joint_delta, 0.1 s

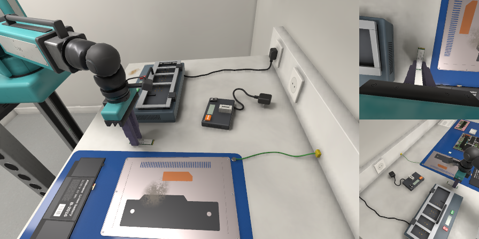R joints 27 90 43 0 -90 -25, 549 -260 14, 0 0 -100, -5 -100 0, 18. Torso joints 663. Camera 793 -651 460, -17 72 -67, 99 12 -12

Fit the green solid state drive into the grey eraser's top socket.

R500499500500500500508
